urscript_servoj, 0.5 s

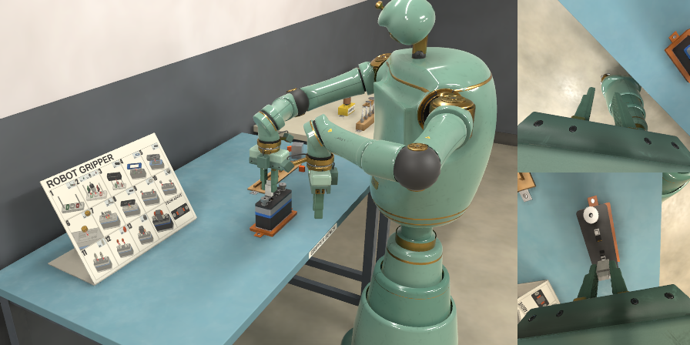R joints 76 10 -76 84 112 -123 59, 471 -10 137, 0 -1 -100, -80 59 -1, 21. L joints 94 60 -92 126 121 -106 -86, 377 243 185, 1 0 -100, -11 -99 0, 32. Torso joints 380. Base. Camera 643 1450 845, -9 -91 -41, -99 10 -2
servoj([1.3233, 0.1750, -1.3256, 1.4748, 1.9511, -2.1394, 1.0377]) # right
rq_move(207) # right
servoj([1.6357, 1.0411, -1.6052, 2.2071, 2.1085, -1.8560, -1.4985]) # left
rq_move(180) # left
set_torso([0.380])
set_base([0.000, 0.000, 0.0000])

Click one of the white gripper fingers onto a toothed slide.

servoj([1.2932, 0.1739, -1.3261, 1.4629, 1.9069, -2.1156, 1.0101]) # right
rq_move(231) # right
servoj([1.6351, 1.0393, -1.6051, 2.2033, 2.1088, -1.8560, -1.5007]) # left
set_base([0.000, 0.000, -0.0001])
